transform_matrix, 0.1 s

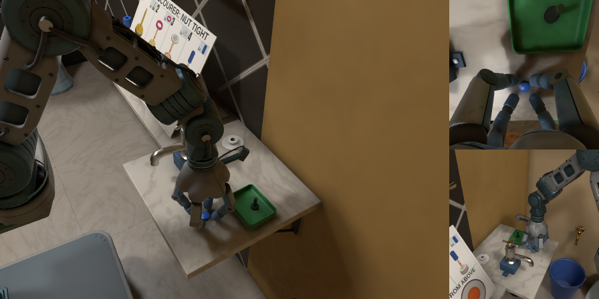R 450 -232 22, 0 0 -100, -67 -75 0, 32, tips 0 -25 157, 26 0 157, 0 26 157, -26 0 157. Camera 245 -700 705, 34 63 -69, 88 -47 1
matrix: 0.746 -0.666 -0.003 0.450 -0.666 -0.746 -0.001 -0.232 -0.002 0.003 -1.000 0.022; gripper: 0.032; thumb: 0.000 -0.025 0.157; index: 0.026 0.000 0.157; middle: 0.000 0.026 0.157; ring: -0.026 0.000 0.157

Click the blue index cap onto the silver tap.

matrix: 0.746 -0.666 0.002 0.450 -0.666 -0.746 -0.003 -0.232 0.003 0.001 -1.000 0.015; gripper: 0.025; thumb: 0.000 -0.020 0.157; index: 0.021 0.000 0.157; middle: 0.000 0.022 0.157; ring: -0.022 0.000 0.157
